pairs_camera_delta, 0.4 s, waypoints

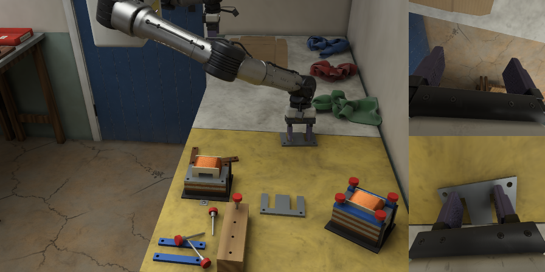R 323 1 1398, 2 96 28, -100 1 7, 50. L 42 -460 1859, 4 84 54, -13 54 -83, 94. Base. Camera 793, -4 -84 -54

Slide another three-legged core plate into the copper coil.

R: position x=+0 y=+6 z=+4 rotation rx=+0.0 ry=+0.0 rz=-0.1 grip=-40 | L: position x=+0 y=+0 z=+0
